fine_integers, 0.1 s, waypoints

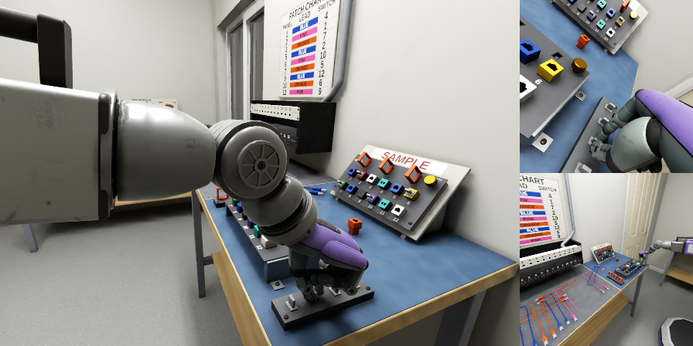R 672 157 33, 0 0 -100, 99 15 0, 0, tips 21 40 123, 21 56 121, 5 29 74, -8 27 70, -18 29 63. Base. Camera 530 -89 285, 22 93 -29, 97 -23 2
67155,15709,3260,-20421,-23849,-52,0,2057,4006,12277,2116,5598,12136,524,2879,7408,-802,2655,7017,-1780,2867,6332,0,0,0

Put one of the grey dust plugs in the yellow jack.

67255,15730,4136,-20458,-23894,-157,0,2157,4106,12177,2048,5277,11947,524,2905,7483,-835,2642,6917,-1709,2889,6396,-20,-56,0
